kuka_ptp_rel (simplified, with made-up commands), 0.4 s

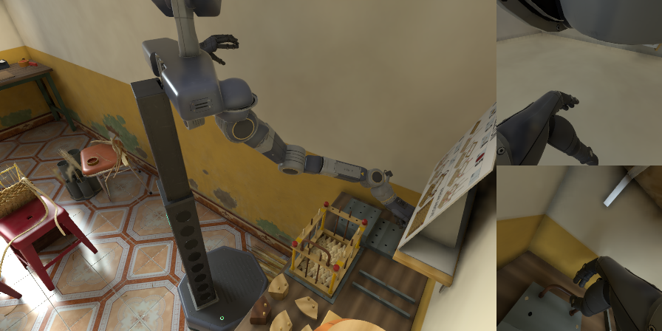R joints 2 45 48 35 -84 -37 68, 622 -488 114, 12 -23 -97, 42 -87 26, 22, tips 15 28 125, 23 65 125, 6 65 125, -10 40 66, -21 39 60. L joints 91 33 6 135 118 -94 -41, 280 317 600, 89 -2 -45, -35 58 -73, 96, tips 15 12 123, 21 -106 124, 4 -106 125, -13 -107 122, -28 -104 102. Torso joints 763. Base. Camera -178 -881 980, 31 72 -62, 90 -43 -5

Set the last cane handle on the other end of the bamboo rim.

R: PTP_REL {A1 3.25, A2 0.25, A3 -3.41, A4 -6.27, A5 -4.27, A6 0.92, A7 7.40}
R: GRIP(22.2)
